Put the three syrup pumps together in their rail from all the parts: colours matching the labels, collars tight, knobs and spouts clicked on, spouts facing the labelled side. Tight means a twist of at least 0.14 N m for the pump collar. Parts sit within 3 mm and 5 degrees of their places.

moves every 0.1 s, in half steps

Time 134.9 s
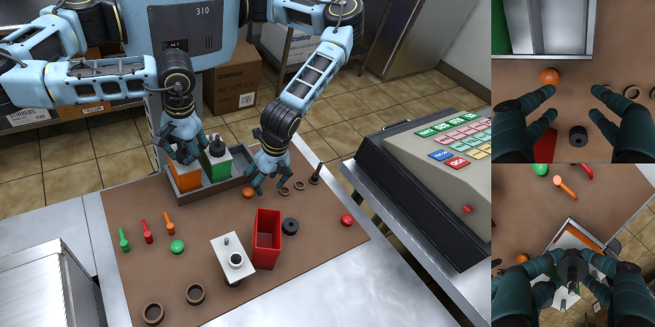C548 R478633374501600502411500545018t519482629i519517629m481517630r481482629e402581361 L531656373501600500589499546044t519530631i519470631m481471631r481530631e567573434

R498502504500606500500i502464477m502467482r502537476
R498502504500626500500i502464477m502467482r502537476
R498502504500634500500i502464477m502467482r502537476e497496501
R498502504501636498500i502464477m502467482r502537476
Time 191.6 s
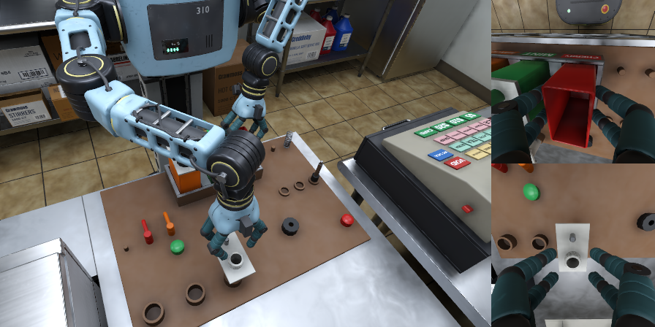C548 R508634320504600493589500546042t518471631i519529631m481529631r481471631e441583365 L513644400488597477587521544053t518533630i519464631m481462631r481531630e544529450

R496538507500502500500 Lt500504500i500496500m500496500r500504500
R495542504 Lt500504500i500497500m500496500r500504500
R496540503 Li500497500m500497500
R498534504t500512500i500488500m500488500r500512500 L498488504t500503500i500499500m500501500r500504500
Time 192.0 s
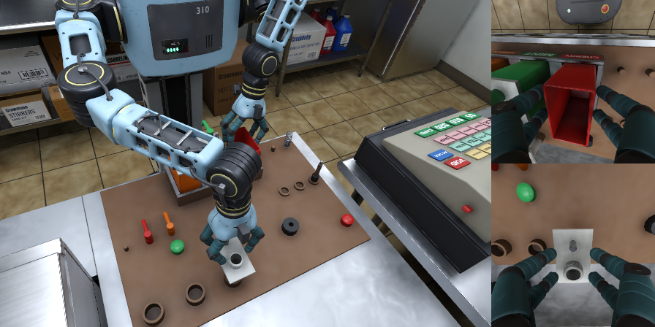C548 R508642320504600493589500545041t518472631i519529631m481529631r481472631e441586365 L513644400488597477587521544061t518537630i519460631m481458631r481536630e544529450

R498526504 L500468504i500501500r500504501
R498516504t500505500i500492500m500492500r500508500 L506438505503500499500t501499501i500501500m500501500r500500501
Rt500507497i500489496m500489496r500511496 L518412509506500497500t501494501i500507500m500507500r500492500
Rt500514493i500479490m500476489r500524489 L535410518512500495500t500495501i500505500m500505500r500495500
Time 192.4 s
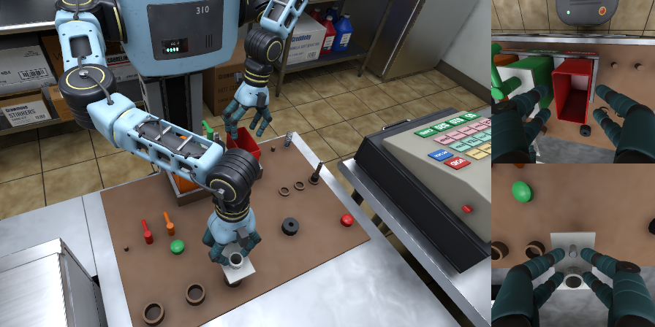C548 R508645320504600493589500545014t518484630i519515629m481520631r481480631e441588365 L515633401490597478587519544056t519535631i519463631m481462631r481534631e551528458

Rt500522490i500469483m500466482r500535481 L553430528512502495500t500497500i500505500m500505500e572518574
Rt500517492i500475485m500465481r500535480 L574466536514502494500t500496500i500505500m500505500r500497500e582538563
Rt500509496i500484492m500472487r500529486 L591504545515502492500t500497500i500505500m500505500e592562552
Rt500506497i500488494m500476489r500525488 L602534551517500493500t500495500i500505500m500505500r500495500e596582545
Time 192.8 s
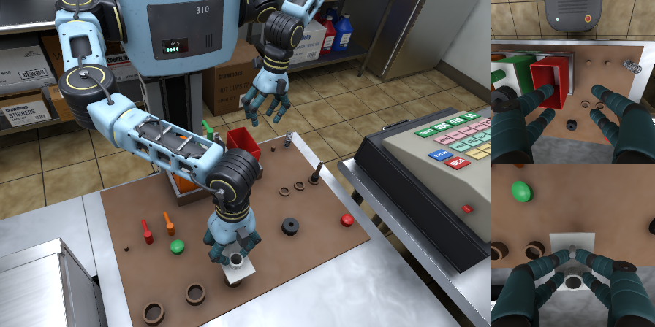C548 R508645320504600493589500545003t518490627i519509627m481519630r481481631e441588365 L528628408492599486589513545046t518531631i519468631m481468631r481531631e565533470

Rt500505498i500490495m500478490r500523490 L606556553518500491500t500496500i500505500m500505500e592596543
L604568552518500491500t500495500i500505500m500505500r500495500e583604541
Rt501507497i500488494m500476489r500525489 L600574550517500489500t500496500i500505500m500505500r500495500e571608541
Rt501509496i500485492m500473487r500528486 L585568544514500489500t500497499i500504499m500505499e554598539
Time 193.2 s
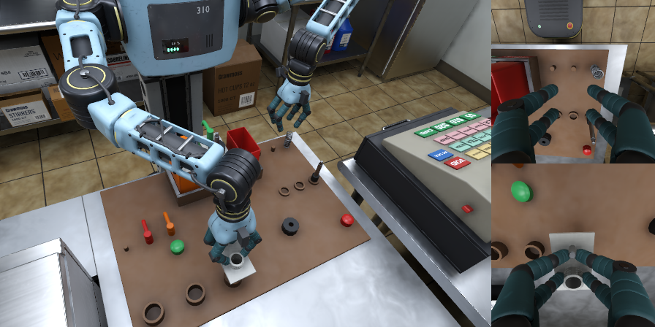C548 R508645320504600493589500545004t518489628i519509627m481519630r481481631e441588365 L546639416496600496589506545035t518525631i519474631m481473631r481526631e581551479

R497496501i500484492m500472487 L567558535511498492500t500490497i500515496m500515496r500486496e536580530
R497484501t500510495i500483491m500472486r500529485 L543542525508500493500t500499500i500501500m500501500r500499500e520552517
R496462503 Lt500495499i500508498m500508498r500492498
R497436505t500509496r500529486 L505508507502500496500t500504502i500495502m500495502r500505502
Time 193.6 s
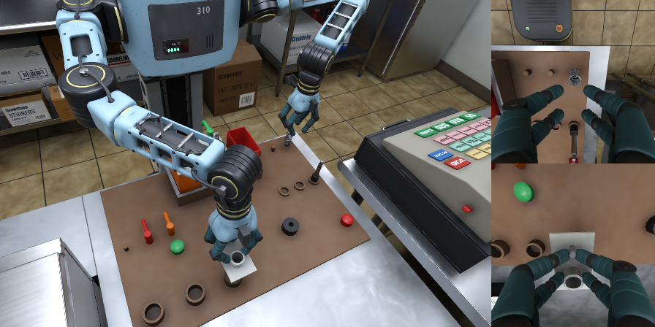C548 R508643320504600493589500545003t519490627i519509627m481519630r481481631e441587365 L553646420498600500589501545024t518521630i519480630m481480630r481520630e585562484

R496412512
R499402533t500511495i500481489m500469484r500532483 Lt500504501
R501404564e479454493 L499500502
R504416592 Lm500499500
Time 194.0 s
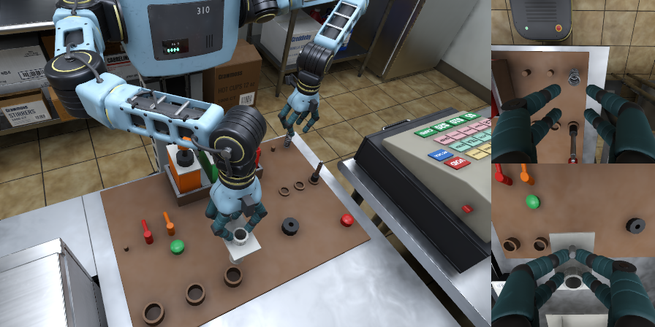C548 R509625327504600492589500545003t518490627i519509627m481519630r481481631e438580364 L553646420499600500589501546031t518524631i519477631m481476631r481523631e585562484

R505428613
R504442626
R505450633
R506458636
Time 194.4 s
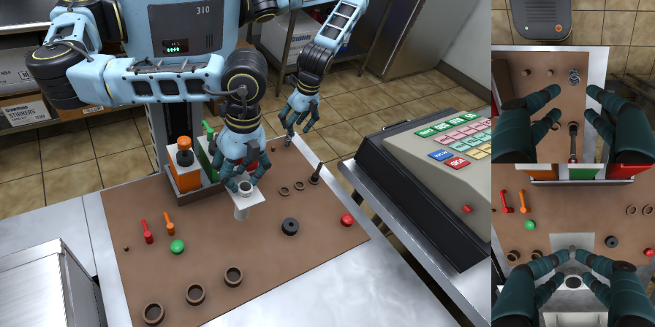C548 R510616345504600492589500545003t518490627i519509627m481519630r481481631e433576363 L553646420499600500589501546032t518524631i519476631m481476631r481523631e585562483

R508462637e511478506
R507466639
R507468639
R505472638
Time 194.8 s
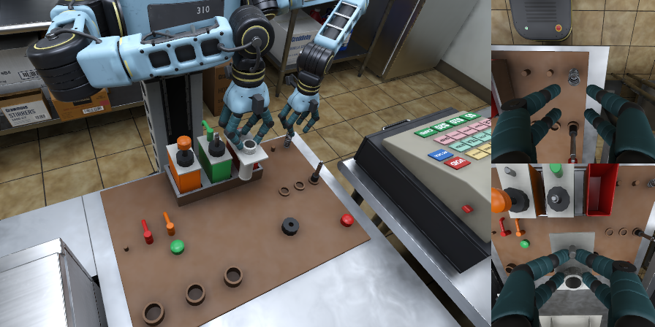C548 R512610371504600492589500545003t518490627i519509627m481519630r481481631e435572364 L553646420499600500589501546032t518524631i519476631m481476631r481523631e585562483

R505478633
R504492615
R502506587
R501512555
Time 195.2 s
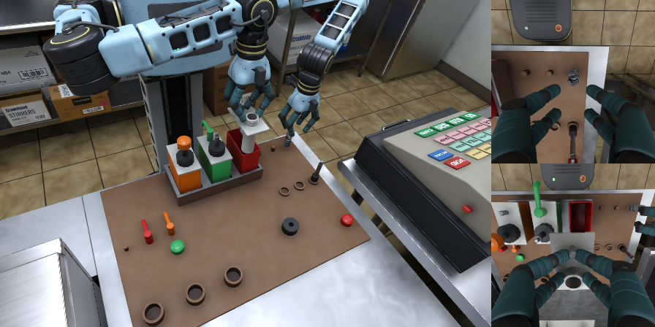C548 R513609389504600492589500545003t518490627i519509627m481519630r481481631e441571366 L553646420499600500589501546032t518524631i519476631m481476631r481523631e585562483

R498510526
R497504510
hold
hold
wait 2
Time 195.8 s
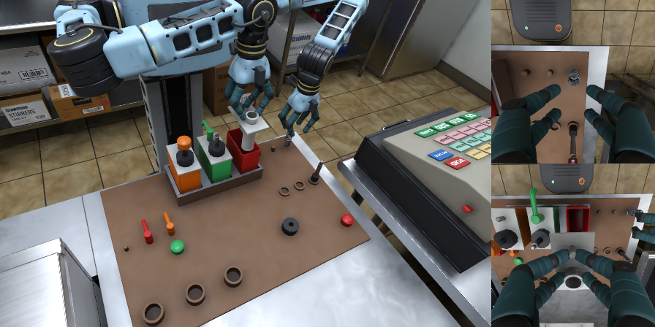C548 R513610391504600493589500545003t518490627i519509627m481519630r481481631e442571367 L553646420499600500589501546032t518524631i519476631m481476631r481523631e585562483

R496500500
R494500499 L496498500
hold
hold
L497498501
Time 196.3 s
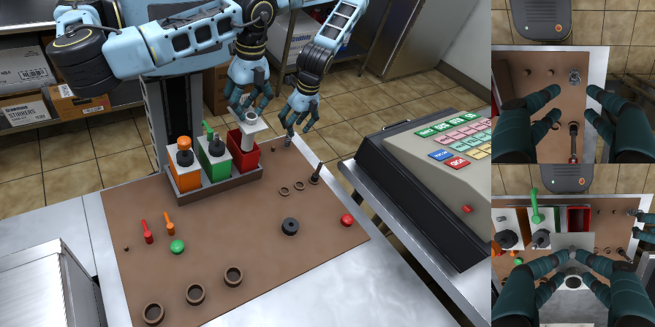C548 R513610391504600493589500545003t518490627i519509627m481519630r481481631e442571366 L553646420499600500589501546032t518524631i519476631m481476631r481523631e585562483

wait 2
R496502512 L499508502
R495506522 L499520502e505516494
R496510534498502499500 L499532502e508528493
R497510537e512494506 L500538504499500497500e509534491
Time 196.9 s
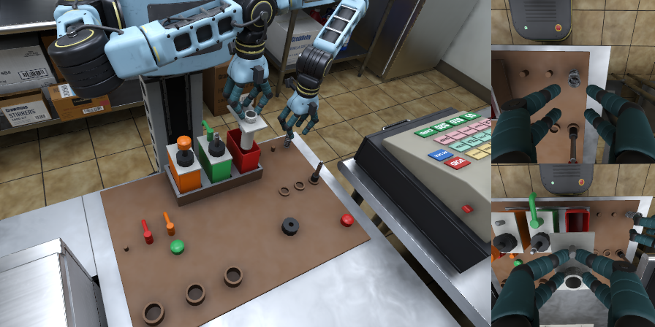C548 R513611394504600493589500545003t518490627i519509627m481519630r481481631e442572367 L553649420499600500589501546032t518524631i519476631m481476631r481523631e586564482

R497510532498502499500 L498538504e507530490
R496510525 L498536504t500495500i500506500m500505500r500495500e506526489
R496526516 L497528501e505524494
R496546507 L497520501t500495500i500506500m500505500r500495500e505520498
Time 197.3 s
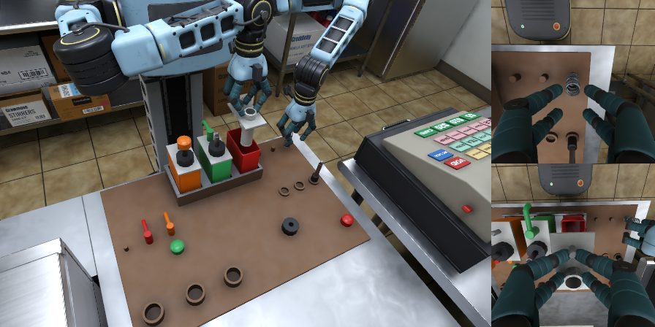C548 R513613398504600492590500544003t518490627i519509627m481519630r481481631e444572367 L554655420500600500589500545027t518522631i519479631m481478631r481521631e587569481

R496564503 Li500502500r500498500
R497570501 L497504501500500500500t500493497i500511496m500511496r500489496
R497570501 L497500501t500485494i500522490m500522490r500478490
R497562501 Lt500482492i500527486m500526487r500474487
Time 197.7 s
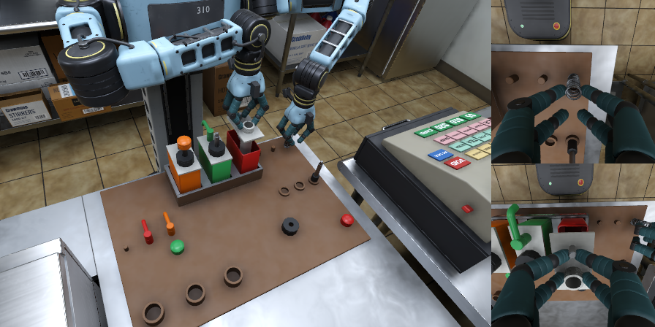C548 R513625399504600492590500544003t518490627i519509627m481519630r481481631e444577366 L554657420500600500589500546016t518516630i519484630m481490628r481509628e588570481

R496548503 Lt500484493i500525487m500517491r500483491
R496534503 Lt500487495i500521491m500509496r500491496
R497522501 L497496501t500494499i500512496m500500501r500499501
R496514500 L497492501t500496500i500509498m500498502r500502502e501508503
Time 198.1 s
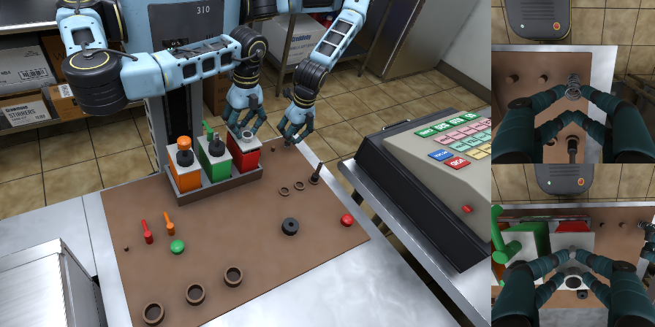C548 R513633399504600492590500544003t518490627i519509627m481519630r481481631e444581366 L554657420500600500589500546015t519516630i519485630m481494627r481506627e588570481

R496510500 L497480501i500509497m500498501r500502501e502514510
R497508501 L497468501t500496499i500507498m500497501r500503501e505518521
R497508501 L497458501t500497498i500505498m500496501r500504501e503516520
R497508501 L497460501t500497499i500504499m500496502r500504502e502514514
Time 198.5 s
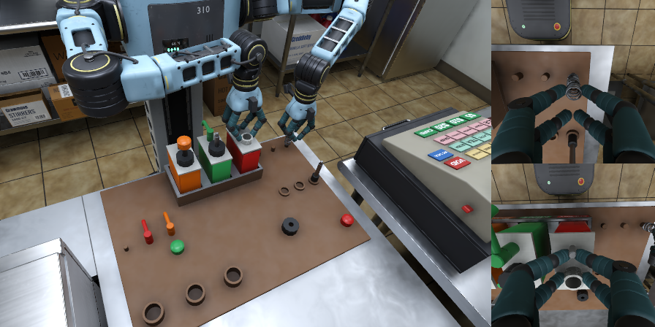C548 R513634399504600492590500544003t518490627i519509627m481519630r481481631e443582366 L553652420500600500589500546017t518517631i519484631m481490628r481509628e588573484

R497508501 L497472501
Lt500495499i500508498m500501500r500499500
R497502501 Lt500496499i500507498
Lt500498499i500505498m500499500r500501500
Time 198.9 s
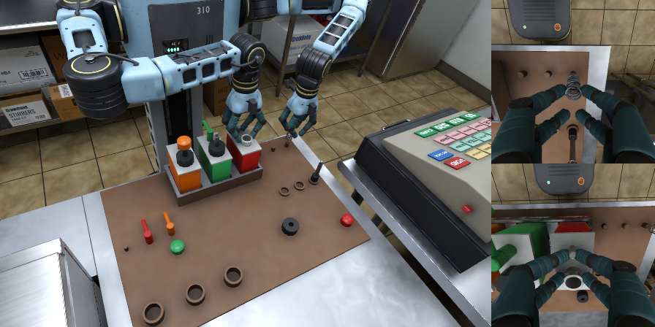C548 R513636399504600492590500544003t518490627i519509627m481519630r481481631e443582366 L553649420500600500589500546017t518517631i519484631m481489629r481510629e588574485

L499498502
hold
Lt500497499
hold
Rt500505498i500490496m500483493r500517493 Lt500496499i500506498m500501499r500499499
Rt500501500i500499500m500501500r500500499 Lt500495499r500498499
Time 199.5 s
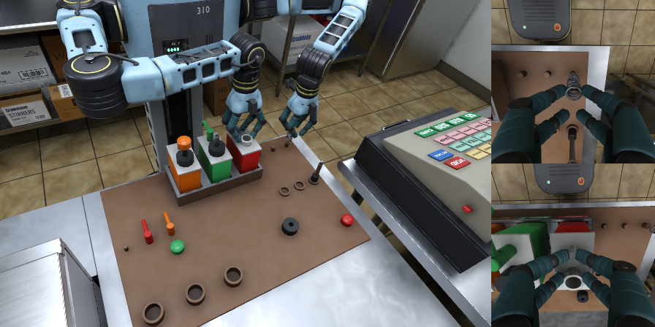C548 R513636399504600492590500544004t518490627i519509627m481519630r481481631e443582366 L554649420500600500589500546017t518517631i519484631m481488629r481512629e588574485

Rt500498500i500502500m500502500r500498500 Lm500502500
Rt500496500i500504500m500504500r500496500 Lm500501500
Rt500488501i500513501m500509500r500491500
Rt500485502i500517502m500510500r500491500 Lt500496499m500499500r500501500
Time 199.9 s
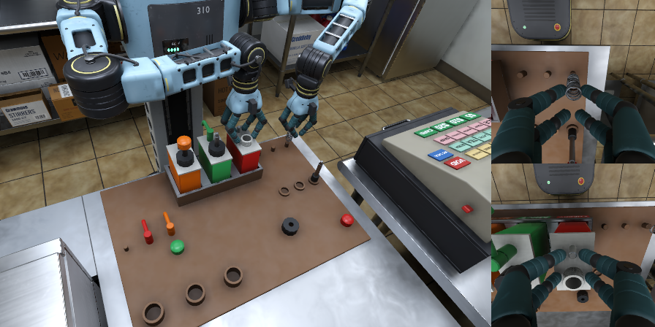C548 R513636399504600492590500544015t518484628i519515628m481524631r481476631e443582366 L554649420500600500589500546017t518517631i519484631m481489629r481510629e588574485

R497498501t500488502i500513502m500505500r500495500 Lt500497499i500505499r500501501
Rt500494502i500508502 Lm500498501r500502501
hold
Rt500499500
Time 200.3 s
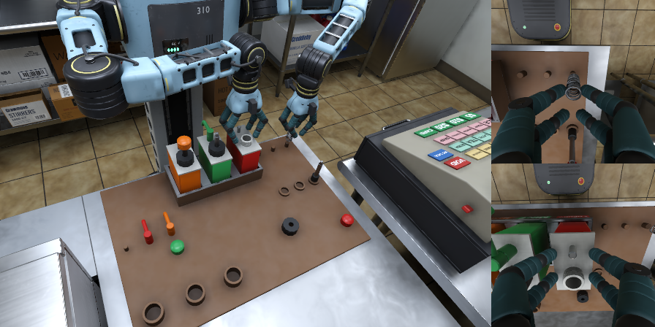C548 R513636399504600492590500544040t518472631i519528630m481530631r481471631e443582366 L554649420500600500589500546017t518517631i519484631m481487630r481512630e588574485

R497488501t500499500
R497468501
R495440497t500502500i500497500m500497500r500503500 L491492495
R492412489t500508499i500488498m500488498r500512498e493454501 L478480486500504500500
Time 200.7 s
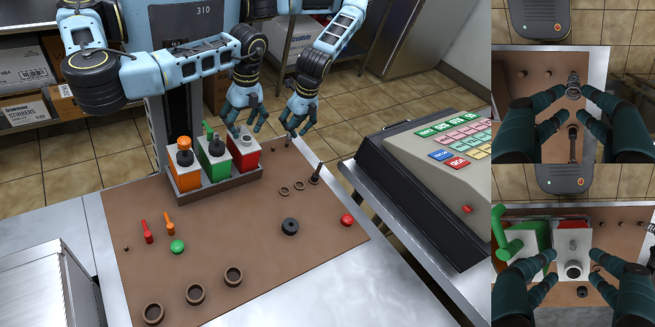C548 R512629399504600492590500544038t518472631i519527631m481528631r481472631e443580366 L553648420500600500589500545017t518517631i519484631m481487630r481512630e588574485

R486400475t500503500i500495500m500495500r500505500 L457460473500508500500
R478406455t500512497i500482495m500482495r500518495 L439442461500512500500
R471430435t500500501i500500501m500500501r500501501 L424428451500516500500
R464464414i500505502m500504502r500495502 L416422445499518502500
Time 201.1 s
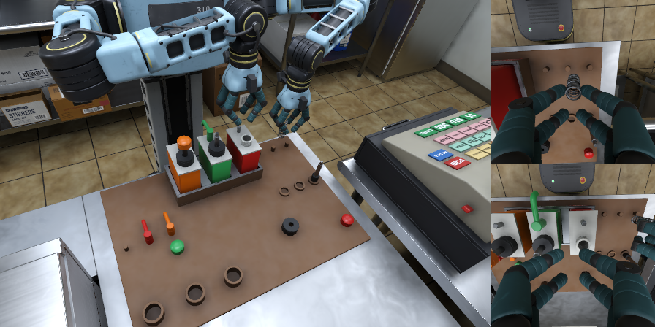C548 R509615390504600492590499544021t518480630i519517629m481518629r481483629e438573365 L543638413500600500592499539017t518517631i519484631m481487630r481512630e587568475

R457496401t500496502i500508503m500506503r500493503 L413418441499520502500
R449520395i500504501m500503501r500496501 L413418441501520503500
R439534396499500502500 L412420443501518503500i500506497m500501499r500499499
R431540399 L413424446499518502500i500507497m500502499e449452424
